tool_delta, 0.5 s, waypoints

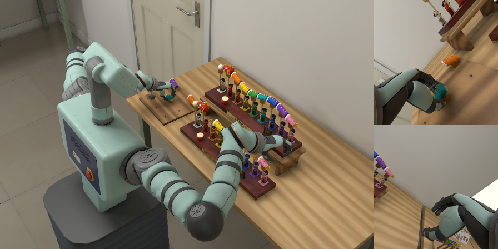R 265 1018 985, 33 94 9, 90 -34 28, 39, tips 12 14 104, 20 65 105, 6 65 105. L -105 1336 1682, 20 97 14, -81 24 -54, 19, tips 13 -23 104, 20 -55 105, 6 -55 105. Base. Camera 1381, -1 67 74, 100 2 0

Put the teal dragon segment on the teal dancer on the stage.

R500500500500500500501t500500500i500500500m500500500 L534462347500500499485t501491498i499504499m500504499 B500500500
